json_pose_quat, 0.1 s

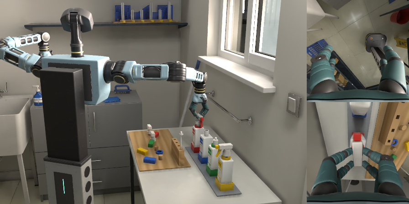R 372 -576 232, 0 0 -100, -54 84 0, 16, tips 19 -16 130, 19 16 130, -19 16 130, -19 -16 130. L 341 410 436, 0 0 -100, 0 -100 0, 112, tips 19 66 131, 19 -66 131, -19 -66 131, -19 66 131. Base. Camera -1424 -888 840, 91 30 -28, 31 -95 0
{"right": {"position": [0.372, -0.576, 0.232], "rotation": [0.001, -0.281, 0.960, 0.001], "gripper": 0.016, "thumb": [0.019, -0.016, 0.130], "index": [0.019, 0.016, 0.130], "middle": [-0.019, 0.016, 0.130], "ring": [-0.019, -0.016, 0.130]}, "left": {"position": [0.341, 0.410, 0.436], "rotation": [0.000, 1.000, 0.000, -0.001], "gripper": 0.112, "thumb": [0.019, 0.066, 0.131], "index": [0.019, -0.066, 0.131], "middle": [-0.019, -0.066, 0.131], "ring": [-0.019, 0.066, 0.131]}, "base": [0.000, 0.000, 0.000]}

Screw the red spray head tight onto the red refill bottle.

{"right": {"position": [0.372, -0.576, 0.230], "rotation": [0.001, 0.008, 1.000, 0.001], "gripper": 0.001, "thumb": [0.019, 0.001, 0.123], "index": [0.019, -0.010, 0.117], "middle": [-0.019, -0.010, 0.117], "ring": [-0.019, 0.009, 0.118]}}
